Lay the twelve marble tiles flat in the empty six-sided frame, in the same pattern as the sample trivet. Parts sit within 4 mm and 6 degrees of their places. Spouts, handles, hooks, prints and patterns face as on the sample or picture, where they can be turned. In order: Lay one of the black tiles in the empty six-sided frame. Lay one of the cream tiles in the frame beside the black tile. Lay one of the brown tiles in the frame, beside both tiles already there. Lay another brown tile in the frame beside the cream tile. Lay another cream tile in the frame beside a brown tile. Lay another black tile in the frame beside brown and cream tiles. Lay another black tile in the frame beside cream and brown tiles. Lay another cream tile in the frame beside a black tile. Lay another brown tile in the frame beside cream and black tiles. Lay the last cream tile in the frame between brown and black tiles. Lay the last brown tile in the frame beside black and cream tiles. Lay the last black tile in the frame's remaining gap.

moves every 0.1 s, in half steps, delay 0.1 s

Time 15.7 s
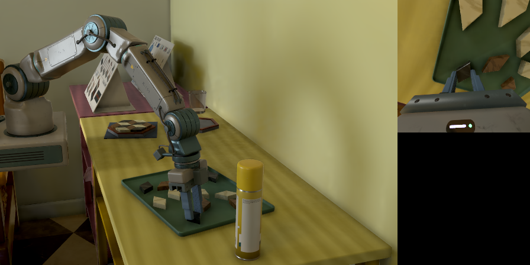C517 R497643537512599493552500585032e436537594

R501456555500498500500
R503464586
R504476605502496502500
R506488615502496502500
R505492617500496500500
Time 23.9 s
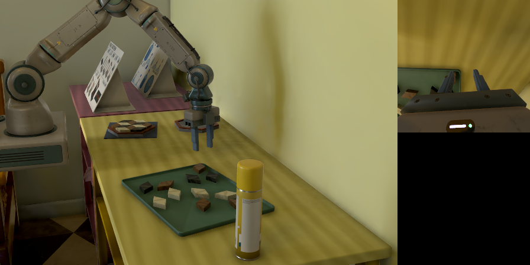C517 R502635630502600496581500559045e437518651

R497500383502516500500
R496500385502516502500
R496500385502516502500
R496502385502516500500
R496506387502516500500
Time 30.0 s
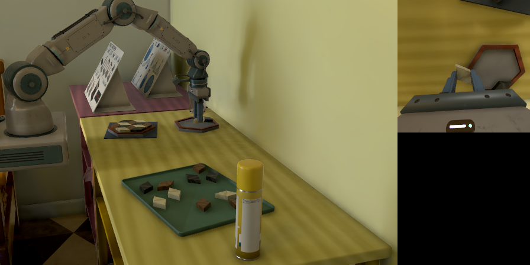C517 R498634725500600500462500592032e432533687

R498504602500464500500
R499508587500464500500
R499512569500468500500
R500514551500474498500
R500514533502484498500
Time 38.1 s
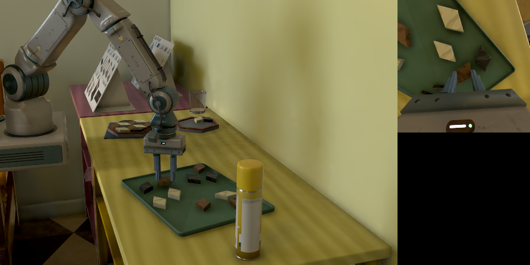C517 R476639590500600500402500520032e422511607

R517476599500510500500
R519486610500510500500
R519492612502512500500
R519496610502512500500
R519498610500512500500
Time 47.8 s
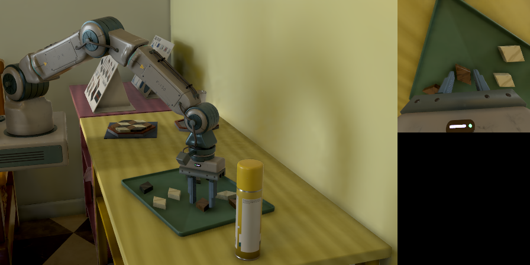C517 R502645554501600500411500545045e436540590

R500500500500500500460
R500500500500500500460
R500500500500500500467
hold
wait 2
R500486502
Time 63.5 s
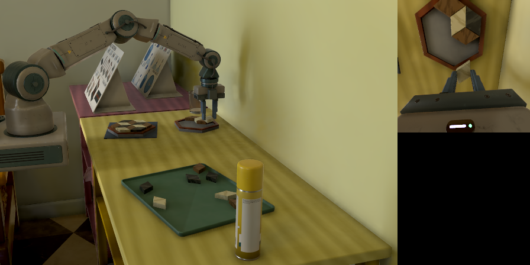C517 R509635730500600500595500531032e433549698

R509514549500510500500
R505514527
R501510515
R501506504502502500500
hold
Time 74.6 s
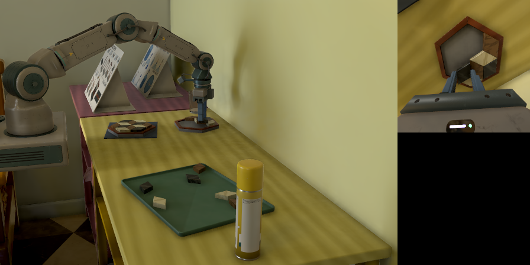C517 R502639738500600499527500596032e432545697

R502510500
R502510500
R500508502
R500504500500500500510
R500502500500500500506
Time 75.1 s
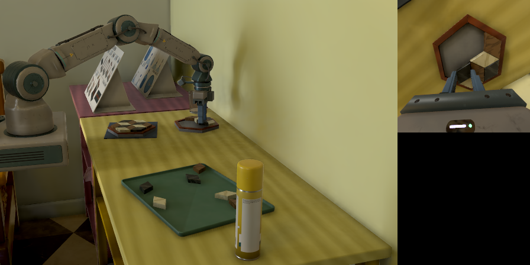C517 R502642738500600499527501596035e432547698

hold
hold
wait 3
R499488496500496500500
R496476487500490500507
R492470466500484500500
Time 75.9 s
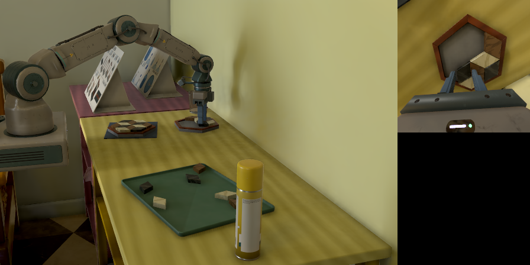C517 R502640737500600499525501597041e432544697

R485474440500480500500
R480478415500478500500
R475484399500478500500
R472492395500478500500e487434453
R472496393500478500500
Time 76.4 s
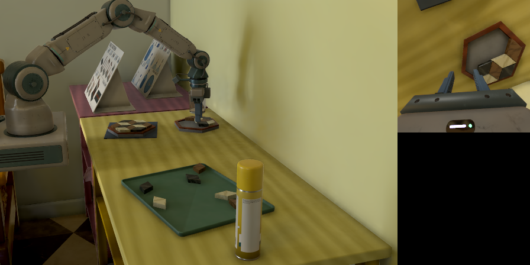C517 R496635715501600500504500600045e429527686

R474498393498478502500
R474498393498478502500
R474500393500476500500
R472500393500476500500
R474500393500478500500
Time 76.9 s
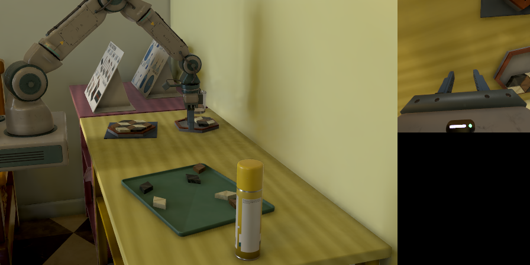C517 R489634687501600500483500599045e427515671

R474500395500478500500
R474500393498478500500
R475500391498478502500
R474500395500478502500
R472500393500478500500
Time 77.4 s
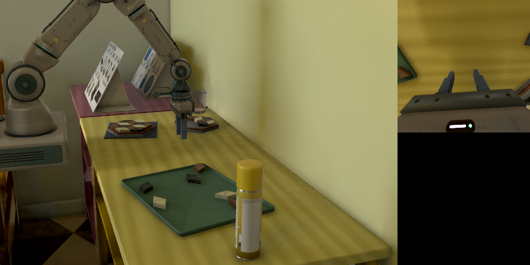C517 R482635659500600500464500593045e426508654

R472500393500478500500
R472500395500478500500
R474500393498476500500
R474500393498476500500
R474500393500478500500
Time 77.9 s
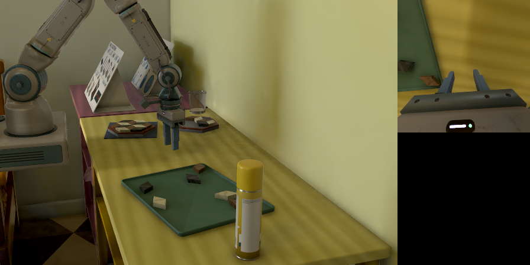C517 R475634634501600500446500584045e423504636

R474500393500478502500
R472500393498478502500
R472502395498478500500
R474504393500478500500
R474506393500478500500
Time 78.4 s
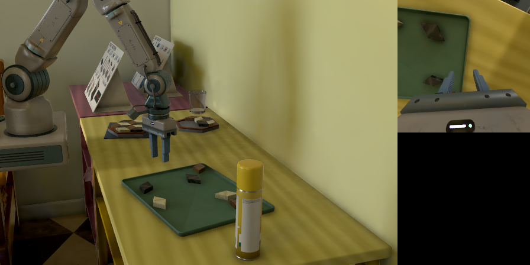C517 R468635606500600500431500572045e419504619

R476510404500476500500
R479512418498476500500
R484518438498480500500
R489522455500484500500
R493518474500490500500
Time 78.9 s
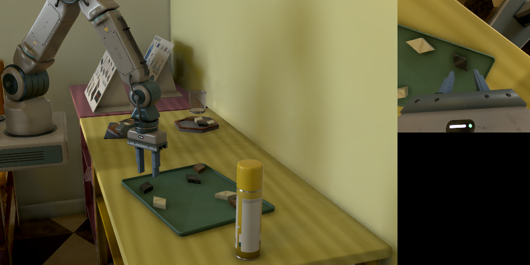C517 R462639584500600500417500556045e416507605

R498514487
R500508498500498500500
hold
hold
hold
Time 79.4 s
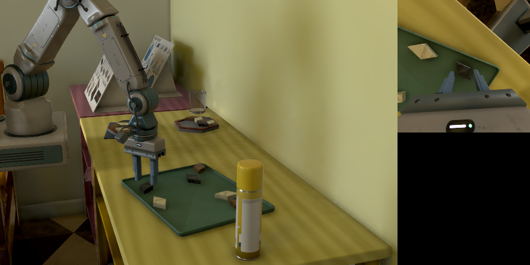C517 R462641582500600501416500554045e417509603

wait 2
R500506500
R498510500498502500500
R498514500
R500514500
R500510498
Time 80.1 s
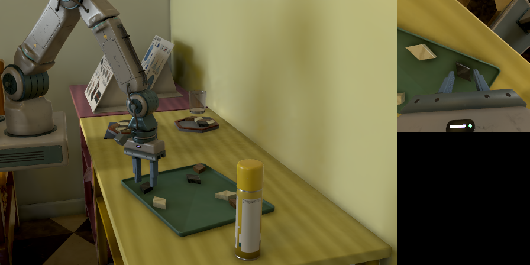C517 R462643583500600500416500554045e419510603

R500506498
hold
hold
R500500500500500502460
R500498500500500500460
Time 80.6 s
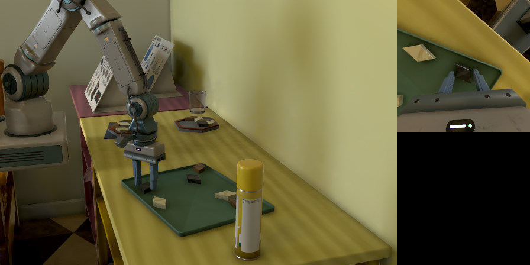C517 R462644582500600500416500554045e419511603

R500500500500500500461
hold
hold
hold
R500488502
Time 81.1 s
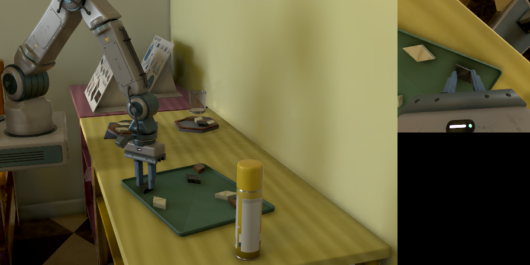C517 R462644582500600500416500554032e419511603

R501474506500502500500
R504464523500506500500
R507460546500514500500
R512466572500524500500
R515476591500534500500
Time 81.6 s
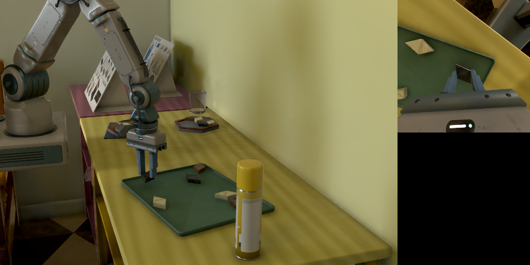C517 R463636591500600499422500563032e417505611

R515488601502538500500
R517492601502538500500
R517496601502538500500
R516498603500540500500
R514500603500540500500
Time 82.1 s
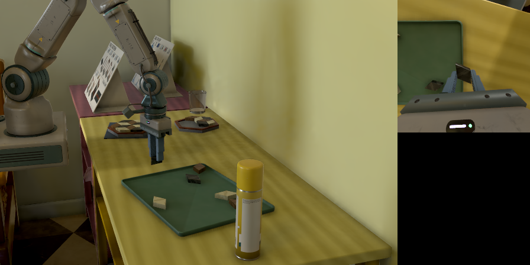C517 R468634618500600500449500586032e419502629

R517498601502538500500
R517498601502538500500
R517500601502538500500
R514500603500538500500e503508576
R517500601500540500500
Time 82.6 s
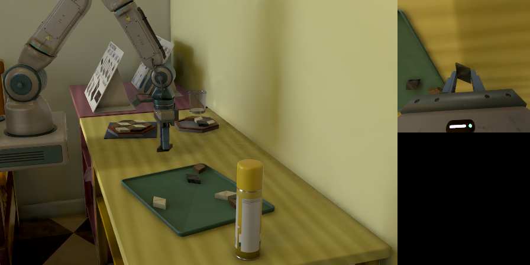C517 R472634644499600500481500598032e421503647

R517500601500540500500
R515500601502538500500
R515498601502538500500
R517500601500538500500
R516500603500538500500
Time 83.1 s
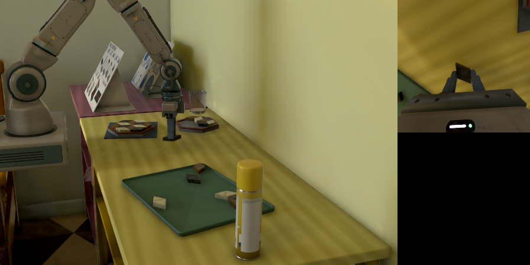C517 R476634671499600500516500599032e421507665

R517500601500540498500
R517498601502540498500
R515500601502538500500
R517500601500538500500
R517500601500538500500
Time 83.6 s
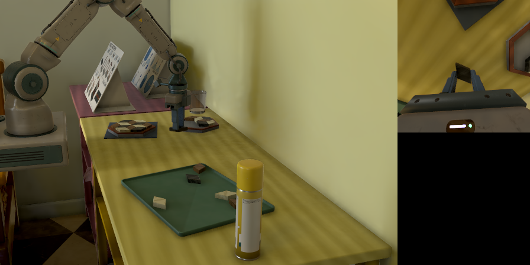C517 R481634697500600500550500587032e419514682

R517498601500540500500
R515498599502540500500
R515500601502538500500
R517502601500538498500
R517502601500538498500
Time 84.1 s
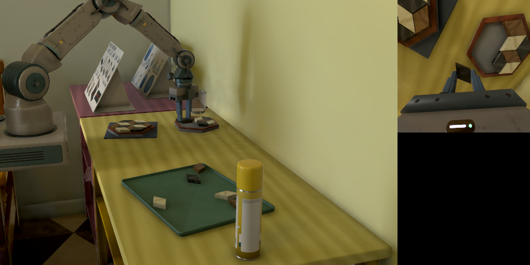C517 R485634724500600500577500564032e418525697

R515504599500540500500
R515506591502540500500
R513508578502538500500
R510510561502532500500
R508514544500528500500
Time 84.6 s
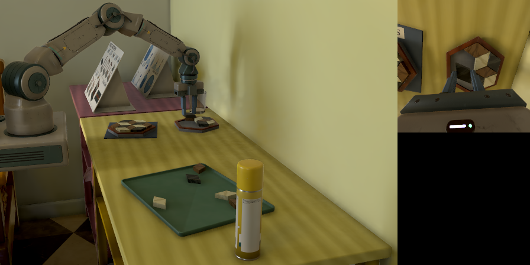C517 R489636746500600500594500535032e418541708

R505514525500520500500
R501512515500510500500
hold
hold
hold
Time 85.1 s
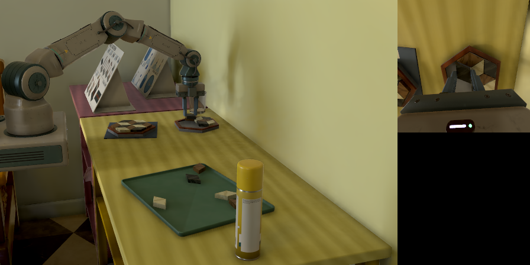C517 R490638750500600500597500526032e419545709

R500500498
R500504498500502500500
R500506500
R500508500
R502508500
R502508500
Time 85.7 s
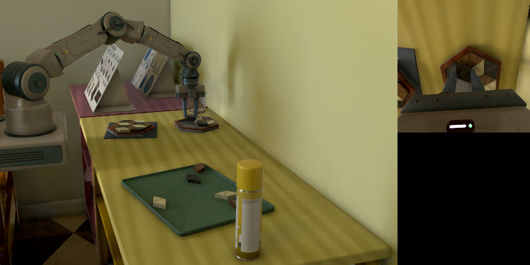C517 R490640750500600500597500525032e420546710

R502508500
R502508500
R502506500500500500510
R500502500500500500506
hold
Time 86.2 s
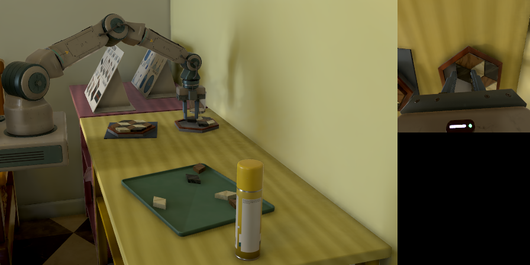C517 R490642750500600500597500525038e420548710

hold
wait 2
R499488494
R499476485500502500507
R497470463500504500500
R494472436
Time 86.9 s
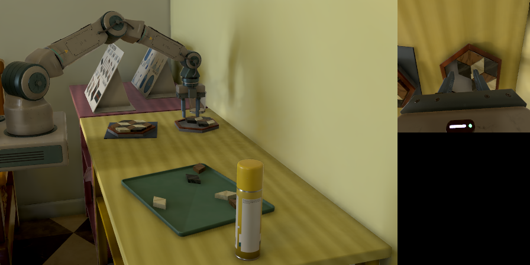C517 R490637745500600500597500523045e419543708

R494478409500504500500
R493484393e488436467
R492492386500504500500
R490496384
R490500384498504500500
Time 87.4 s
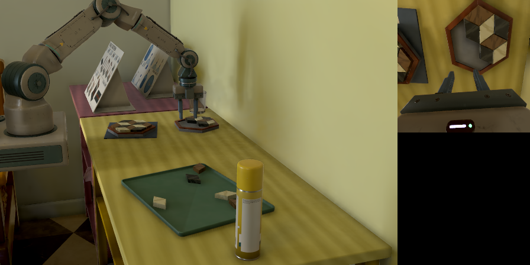C517 R488634720500600501598500521045e417527699

R490500386498504500500
R490500386
R492500384500504500500
R492500384
R490500386500504502500
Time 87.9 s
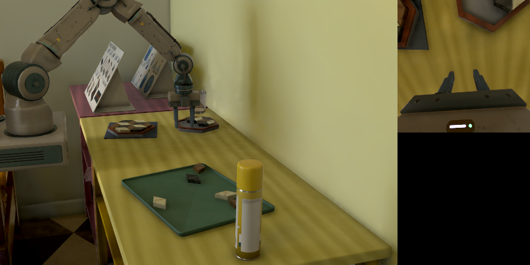C517 R485634687500600500598500517045e419517686

R490500386500504502500
R492500384498504500500
R492500384498504500500
R490500386
R490500384500504500500
